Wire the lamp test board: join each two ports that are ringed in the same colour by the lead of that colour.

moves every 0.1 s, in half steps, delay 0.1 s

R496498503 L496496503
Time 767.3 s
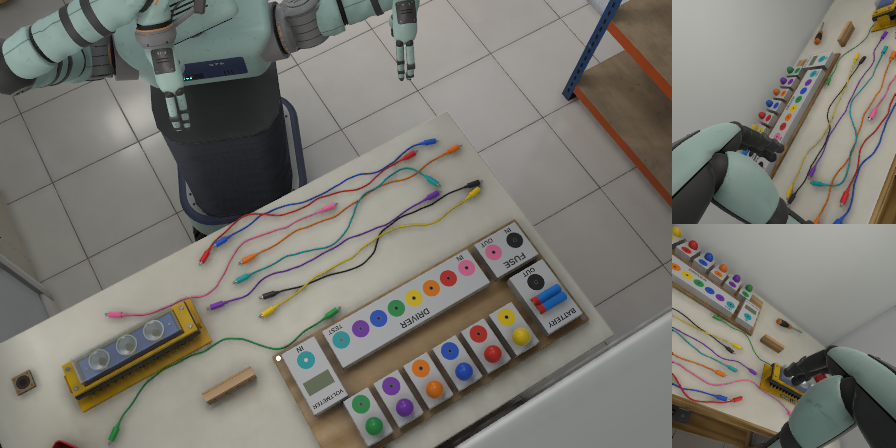C567 R434753415500600500516500401080t513490603i518589604m503590605e362737423 L531766450500600500484500599081t513510603i518411604m503410605e554777513

Lm500501500
Li498500500m500516499
Li496500500m500537488
Li496500500m501547468
Li497500500m502535463
Lm501515474
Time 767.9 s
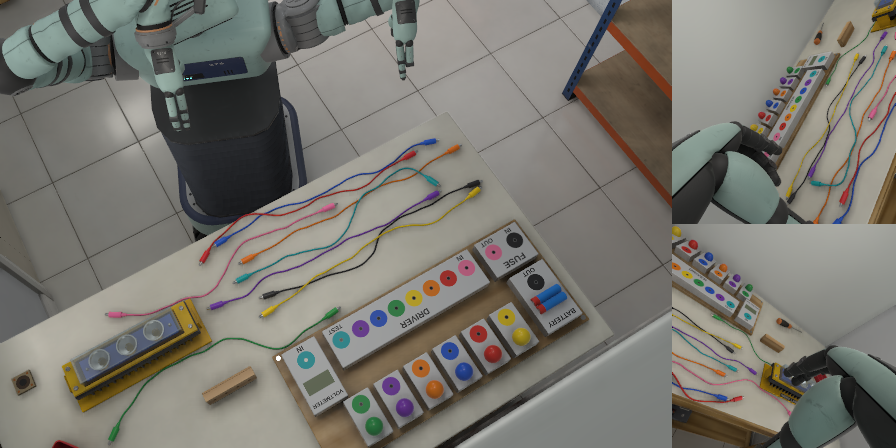C567 R434753415500600500516500401080t513490603i518589604m503590605e362737423 L530766450500600500484500599064t513510603i514411604m504456584e554777513

hold
Lm500501495
Lm500500496
Rm500499500
Ri498500500m500484499
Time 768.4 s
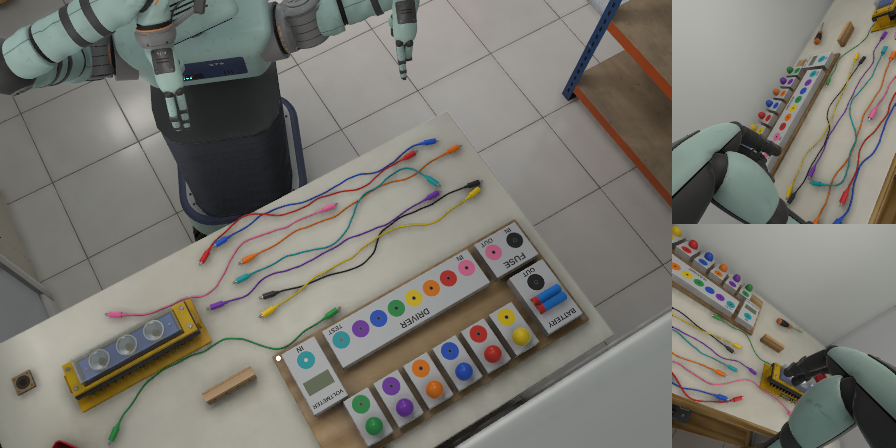C567 R434753415500600500516500401080t513490603i518589604m503590605e362737423 L530766450500600500484500599061t513511603i513411604m505464563e554777513

Ri496500500m500463488
Ri496500500m501453468
Ri497500500m502465463
Rm501485474
hold
